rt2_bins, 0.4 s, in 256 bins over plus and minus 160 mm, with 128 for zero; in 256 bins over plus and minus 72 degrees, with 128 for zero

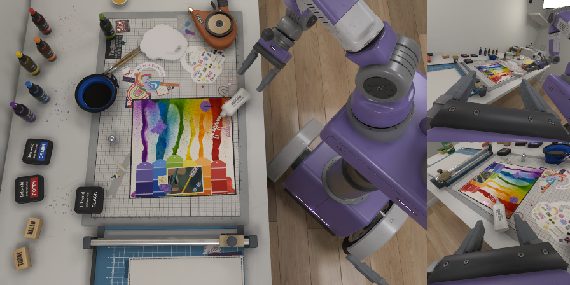R 149 -435 845, 82 0 -57, -1 -100 -1, 64. L 421 50 983, 2 -100 -7, -100 -2 1, 94. Camera 572 -166 1826, -21 -21 -96, -70 71 0

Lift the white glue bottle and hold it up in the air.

0 144 129 102 128 128 128 81 128 128 128 128 128 128 0
